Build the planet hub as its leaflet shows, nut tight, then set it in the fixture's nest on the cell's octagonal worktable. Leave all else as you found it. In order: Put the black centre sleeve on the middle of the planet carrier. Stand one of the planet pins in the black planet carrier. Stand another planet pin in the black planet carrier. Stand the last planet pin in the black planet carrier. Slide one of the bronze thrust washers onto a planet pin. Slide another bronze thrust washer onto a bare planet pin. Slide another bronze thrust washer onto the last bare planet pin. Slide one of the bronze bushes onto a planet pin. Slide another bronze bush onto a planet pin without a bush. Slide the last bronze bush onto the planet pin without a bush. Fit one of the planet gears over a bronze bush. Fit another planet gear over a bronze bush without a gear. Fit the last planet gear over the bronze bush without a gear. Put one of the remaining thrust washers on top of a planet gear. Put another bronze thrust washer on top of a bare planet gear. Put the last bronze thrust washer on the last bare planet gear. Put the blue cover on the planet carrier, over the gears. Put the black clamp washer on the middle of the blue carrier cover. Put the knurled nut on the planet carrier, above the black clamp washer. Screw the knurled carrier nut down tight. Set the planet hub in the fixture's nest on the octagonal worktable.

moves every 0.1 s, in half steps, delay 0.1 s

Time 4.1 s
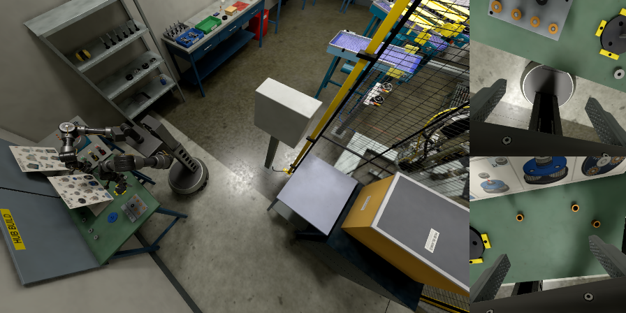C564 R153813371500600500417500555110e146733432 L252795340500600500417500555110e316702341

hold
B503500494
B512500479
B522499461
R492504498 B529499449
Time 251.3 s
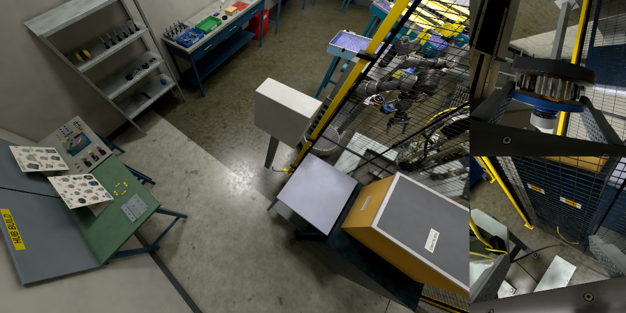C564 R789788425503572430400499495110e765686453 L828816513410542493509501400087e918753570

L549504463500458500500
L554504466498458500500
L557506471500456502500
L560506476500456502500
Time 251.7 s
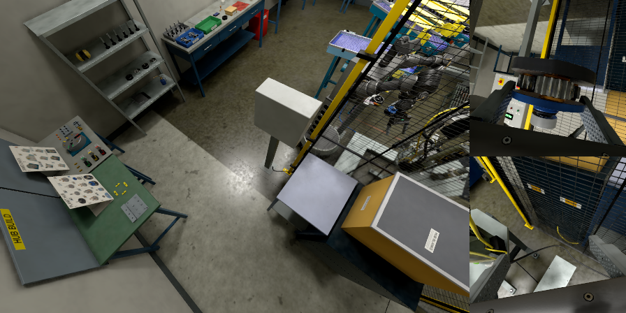C564 R789788424503572430400499495110e765686453 L837818506416543468536501407087e919756581

L563506479500458502500
L567508482498458500500
L569510487498458500500
L571510489500458500500
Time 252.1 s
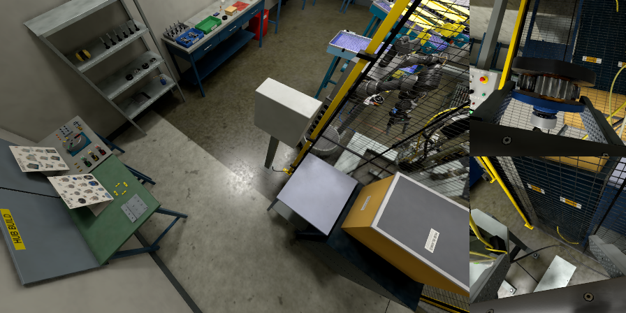C564 R789788425503572430400499495110e765686453 L850821501428543445561501421087e918759593

L572510492500458500500
L573510490498456500500e491506541
L573510490498456501500e493504535
L571510487498458501500
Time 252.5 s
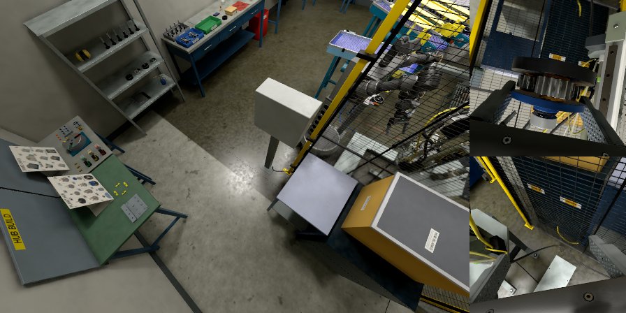C564 R789788425503572430400499495110e765686453 L864824499448543427581501442087e916761602

L570510485500458500500
L569514482500458500500
L566514478498458500500
L567518472498460500500
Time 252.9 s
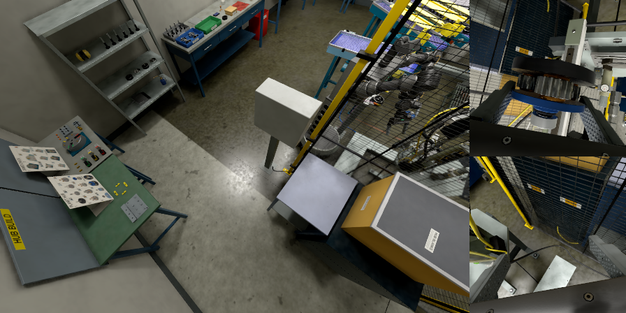C564 R789788425503572430400499495110e765686453 L878828496471544415595501468087e915763606

L572520463498464500500
L579528448498464500500
L580532438498462500500
L580536430498460500500e501538422
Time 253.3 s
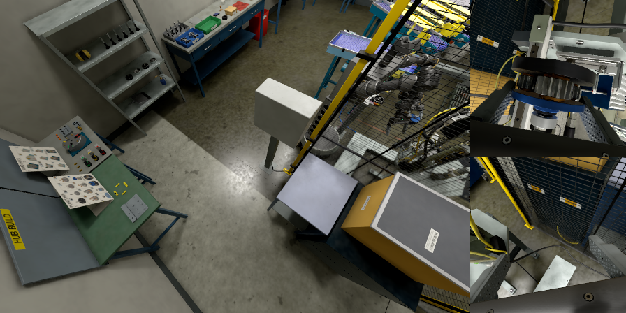C564 R789788425503571430400499495110e765686453 L893833489493543410600500493087e916768601

L576534431498462500500
L566530436498466500500
L555524448498472500500
L539512462498480500500
